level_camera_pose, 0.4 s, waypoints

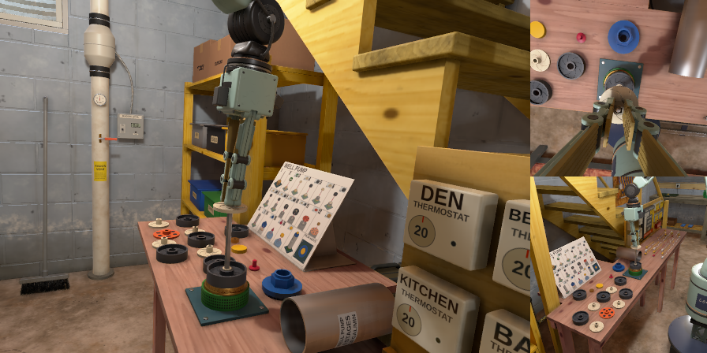R -60 142 681, -8 100 -4, 40 0 -91, 16. Camera 386, 1 15 99, 100 -7 0
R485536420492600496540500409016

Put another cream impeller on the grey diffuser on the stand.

R485556420492600497540500409009
